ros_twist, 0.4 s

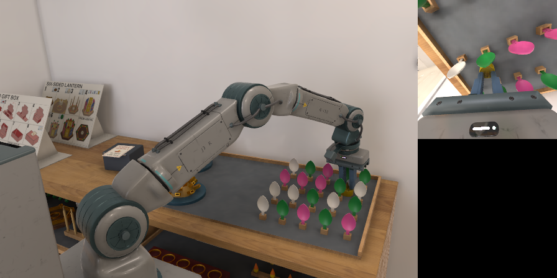R 706 -320 45, 17 -5 -98, 23 97 -1, 17. Base. Camera -364 -496 568, 80 50 -33, 51 -86 -5

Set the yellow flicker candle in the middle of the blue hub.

twist: {linear: {x: 0.001, y: -0.001, z: -0.001}, angular: {x: 0.00, y: 0.00, z: 0.00}}
gripper: {position: 0.013}
cmd_vel: {linear: {x: 0.000, y: 0.000}, angular: {z: 0.000}}
